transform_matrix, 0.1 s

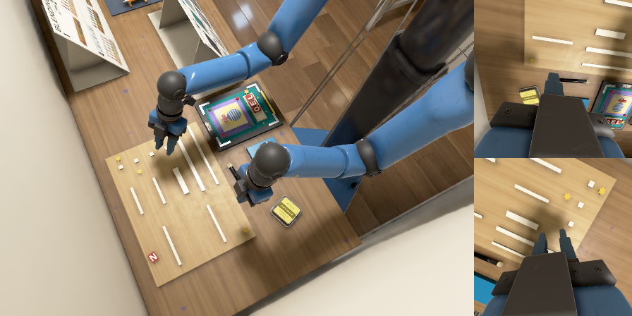R 628 -120 77, 30 21 -93, 58 -82 0, 27. L 502 131 134, 21 -1 -98, -4 -100 0, 0. Base. Camera 686 328 1022, -23 -32 -92, -89 45 6
right matrix: 0.759 0.578 0.298 0.628 0.537 -0.816 0.214 -0.120 0.367 -0.003 -0.930 0.077; gripper: 0.027
left matrix: 0.977 -0.042 0.209 0.502 -0.040 -0.999 -0.011 0.131 0.210 0.002 -0.978 0.134; gripper: 0.000
base: 0.000 0.000 0.000

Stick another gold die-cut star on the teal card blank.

right matrix: 0.781 0.520 0.345 0.679 0.477 -0.854 0.208 -0.112 0.403 0.002 -0.915 0.074
left matrix: 0.977 -0.042 0.209 0.503 -0.040 -0.999 -0.012 0.131 0.209 0.003 -0.978 0.134
